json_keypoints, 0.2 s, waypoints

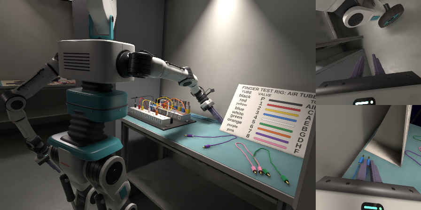R 636 -472 867, 3 -73 -68, -100 -4 0, 13. L 64 372 513, 49 -19 -85, -77 36 -52, 30. Base. Camera -566 -693 1207, 84 49 -21, 52 -86 5
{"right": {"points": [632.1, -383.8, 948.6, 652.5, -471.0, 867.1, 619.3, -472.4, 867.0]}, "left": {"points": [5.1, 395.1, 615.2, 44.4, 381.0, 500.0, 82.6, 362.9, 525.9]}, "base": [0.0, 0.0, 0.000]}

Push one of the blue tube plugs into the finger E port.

{"right": {"points": [631.9, -384.7, 947.9, 645.9, -471.9, 866.0, 625.5, -472.7, 866.0]}, "left": {"points": [5.1, 395.0, 615.3, 44.4, 380.9, 500.1, 82.6, 362.9, 526.0]}}
